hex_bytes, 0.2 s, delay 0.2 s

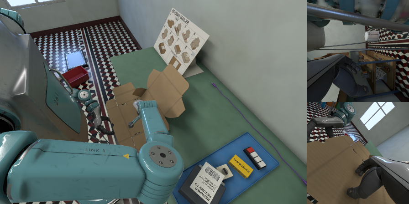R -74 648 412, 9 99 6, -44 -2 90, 51, tips 16 14 124, 21 79 125, 4 79 125. L -239 716 373, 75 66 -9, -4 18 98, 50, tips 15 -14 125, 21 -80 126, 4 -79 126. Base. Camera 1467, -2 79 61, 100 2 0

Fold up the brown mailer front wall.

8008008008008008007B77F980D7FE800800800800800800804809803800800800799800800800800800800800800800800800800
